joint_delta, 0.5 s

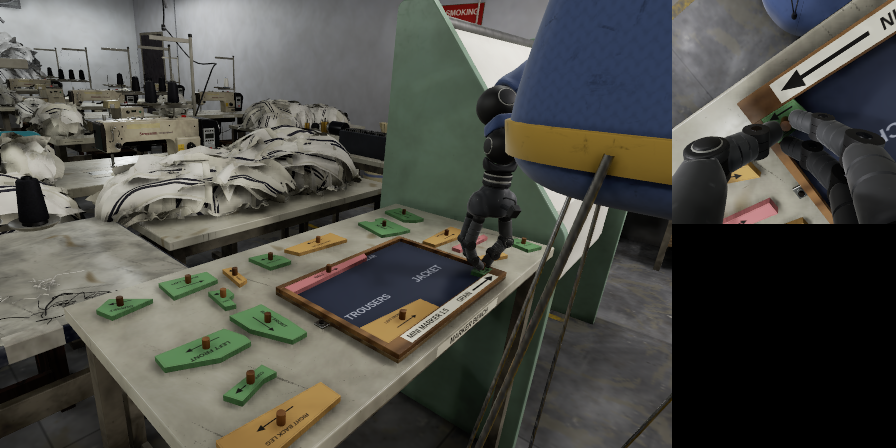R joints 72 75 -121 133 -54 -35 87, 343 -413 42, 0 0 -100, 63 78 0, 1, tips 0 -13 176, 15 14 178, -15 7 177. Torso joints 902. Base. Camera 47 505 427, 59 -73 -33, -76 -64 5

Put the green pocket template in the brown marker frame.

R500499500500500500500505t500497501i500503500m500504500 B500500500
